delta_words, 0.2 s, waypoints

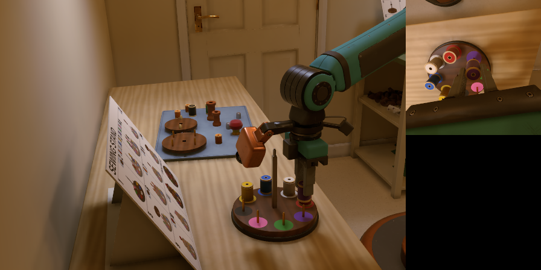R 192 498 861, 0 100 0, 25 0 -97, 28. Camera 601, -2 39 92, 100 6 0

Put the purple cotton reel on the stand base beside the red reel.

R left 1 down 11 near 2 tipnear 1 ccw 1 close 7
